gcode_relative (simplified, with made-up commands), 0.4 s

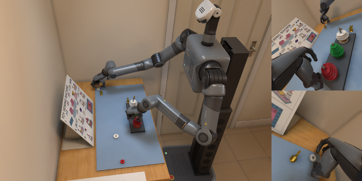R 698 -353 29, 0 -1 -100, 98 -19 0, 18, tips 17 22 108, 26 70 109, 6 44 75, -13 40 67. L 454 83 101, 0 1 -100, -87 50 0, 25, tips 17 -18 108, 26 -74 109, 6 -45 67, -13 -41 59. Base. Camera 542 1135 1181, -7 -78 -63, -100 8 2

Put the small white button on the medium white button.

T1 G91 G1 X0.0 Y0.0 Z0.0 A0.0 B0.0 C0.0 S17.7
T2 G91 G1 X76.2 Y36.4 Z-36.0 A0.0 B0.1 C-12.4 S25.2
T2 M100 (middle) 0.0 0.6 5.3
T2 M100 (ring) 0.1 1.0 4.7
